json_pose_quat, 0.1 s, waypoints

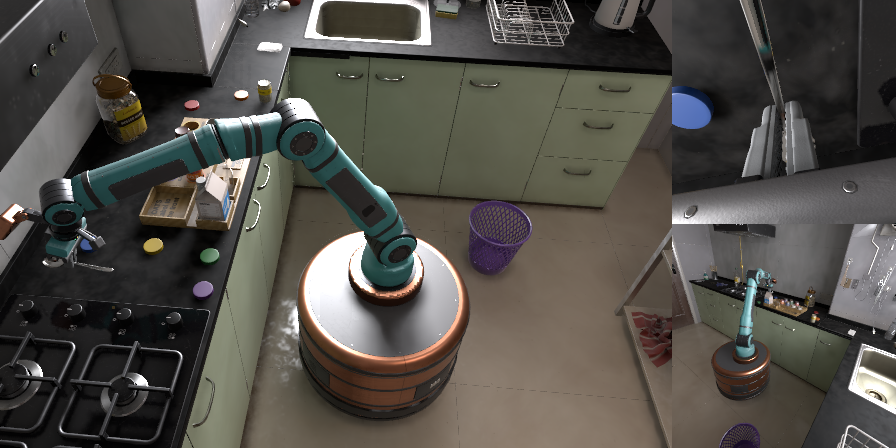R -368 792 880, -1 26 -97, -100 -4 0, 6. Base. Camera -1121 21 1953, 68 9 -73, 15 -99 2
{"arm": {"position": [-0.368, 0.792, 0.880], "rotation": [0.091, -0.714, 0.688, 0.092], "gripper": 0.006}, "base": [0.000, 0.000, 0.000]}

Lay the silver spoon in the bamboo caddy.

{"arm": {"position": [-0.291, 0.777, 0.943], "rotation": [0.098, -0.652, 0.747, 0.084]}, "base": [0.000, 0.000, -0.001]}
